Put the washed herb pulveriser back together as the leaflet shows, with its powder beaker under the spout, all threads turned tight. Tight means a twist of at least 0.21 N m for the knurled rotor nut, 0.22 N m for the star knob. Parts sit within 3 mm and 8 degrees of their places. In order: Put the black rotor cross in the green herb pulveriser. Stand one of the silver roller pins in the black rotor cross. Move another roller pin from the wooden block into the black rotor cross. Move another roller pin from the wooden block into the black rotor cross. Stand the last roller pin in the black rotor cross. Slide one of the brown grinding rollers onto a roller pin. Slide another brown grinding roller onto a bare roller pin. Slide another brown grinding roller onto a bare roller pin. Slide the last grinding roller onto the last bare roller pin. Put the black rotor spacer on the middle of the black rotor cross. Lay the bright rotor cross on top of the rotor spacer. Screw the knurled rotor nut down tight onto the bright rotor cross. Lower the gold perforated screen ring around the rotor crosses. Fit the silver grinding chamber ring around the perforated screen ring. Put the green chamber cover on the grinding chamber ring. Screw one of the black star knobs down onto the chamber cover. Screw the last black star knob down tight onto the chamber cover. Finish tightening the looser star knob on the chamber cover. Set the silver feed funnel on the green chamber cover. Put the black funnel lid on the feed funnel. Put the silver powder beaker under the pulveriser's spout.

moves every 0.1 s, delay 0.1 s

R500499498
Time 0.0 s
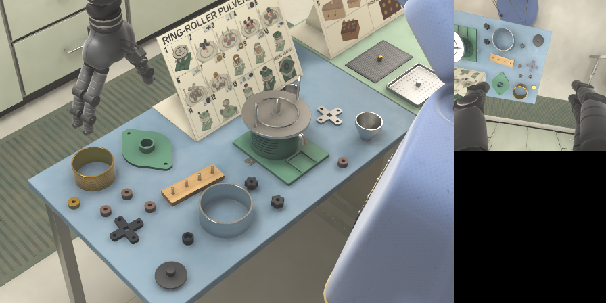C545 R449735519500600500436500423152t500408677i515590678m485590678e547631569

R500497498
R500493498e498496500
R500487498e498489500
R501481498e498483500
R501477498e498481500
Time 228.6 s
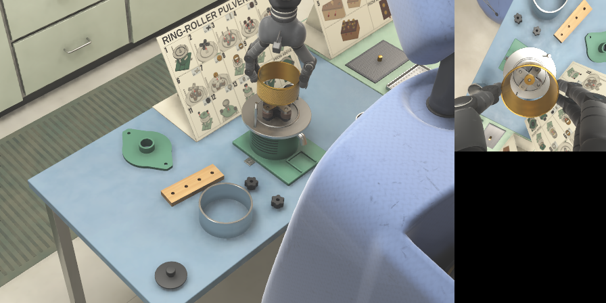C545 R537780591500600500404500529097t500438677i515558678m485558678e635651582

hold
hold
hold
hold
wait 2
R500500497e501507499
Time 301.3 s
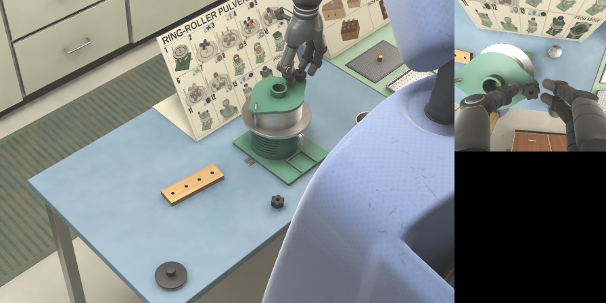C545 R551787604500600500570500571042t500467676i515532678m485532678e642646579

R500499499500500500500
hold
R499498498
hold
hold
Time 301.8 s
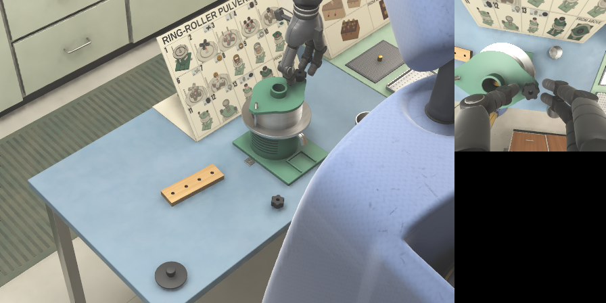C545 R551787604500600500568500573042t500467676i515532678m485532678e642646579

Rm500499500
Rt500504500i500496500m500495500
hold
Rt500504500i500496500m500495500
Rt500504500i500496500m500495500
Rt500504500i500496500m500495500
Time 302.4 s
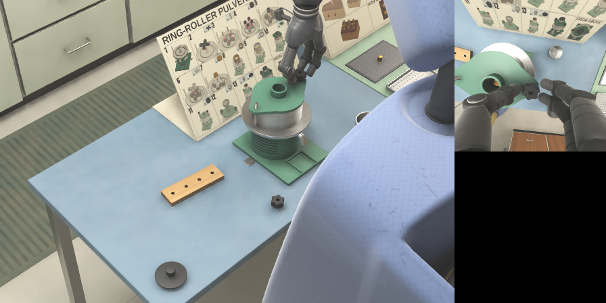C545 R551787604500600500568500573033t500471676i515528678m485527678e642646579

Rt500504500i500496500m500495500
Rt500504500i500496500m500495500
Rt500499500i500496500m500500499
Ri500496500m500500499
Ri500496500
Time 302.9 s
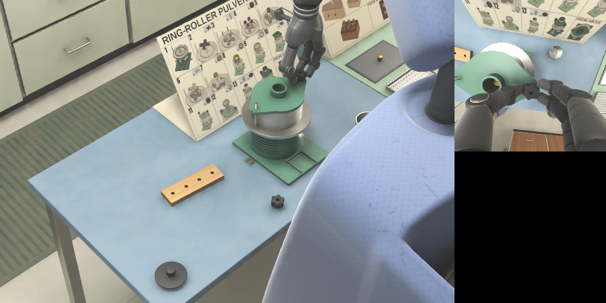C545 R551787604500600500568500573026t500474677i515522678m485524678e642646579

Ri500496500
Ri500496500
Ri500496500
Ri500495500
Rt500503499i500498499m500498499
Rt500506498i500497498m500496499
Ri500497498
Rt500506499i500495498m500495499
R500498498500507500500t500506498i500494498e505508501
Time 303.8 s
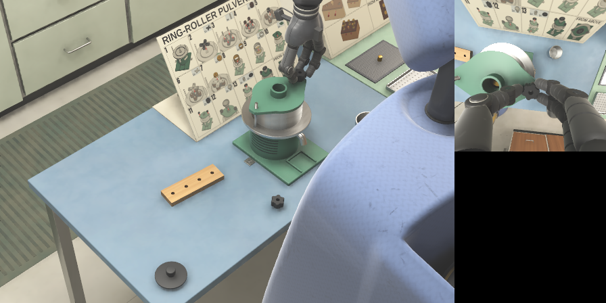C545 R551787604500600500568500573023t500475676i515518678m485523678e642646579

R499498499500518500500m500495498
R500499499500531500500t500506498i500493498m500493498
R500499499500542500500i500494498
R501498498500547500500t500506499m500491498
R501499498500548500500t500507498i500494498m500490497e506512501
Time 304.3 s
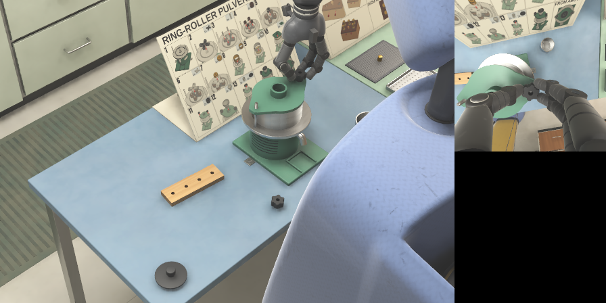C545 R551787605500600500593500538020t500477675i515516677m485524678e644651579

R500499498501549500500t500509498m500490497
R500498497501549500500i500494498
R501499497500549500500i500493498m500489497e504512501
R501499497500549500500t500509497m500488497
R500499497500548500500e503511501
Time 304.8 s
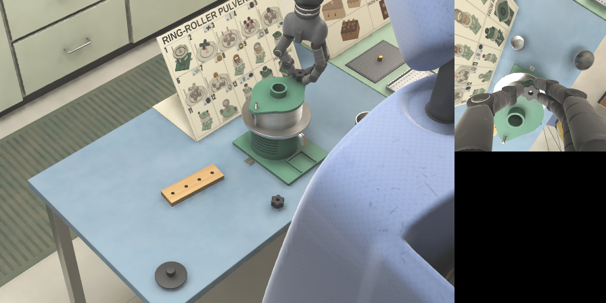C545 R552787605500600500586500449019t500477676i515515677m485523678e648657580

R500499497500548500500
R500499497500549500500e504508500
R500499497500549500500
R500499497500548500500
R499499497500548500500e502510501
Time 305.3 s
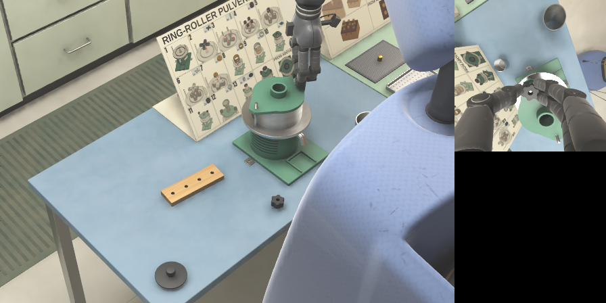C545 R553787604500600500512500401019t500477676i515515678m485522678e650661580

R499499497500549500500
R499499497500549500500e503507500
R499499497500548500500
R499499497500548500500
R499499498500548500500e501509501
